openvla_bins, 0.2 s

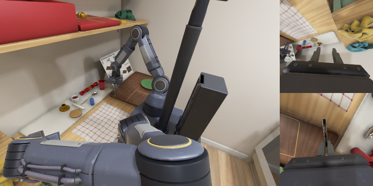R -209 -30 1108, -11 80 58, -99 -7 -10, 7. L -352 184 471, -46 21 86, -82 26 -50, 40. Base. Camera 1472, 11 -80 -58

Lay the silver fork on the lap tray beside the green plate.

163 124 139 132 99 108 0 128 128 128 128 128 128 93 128 128 128
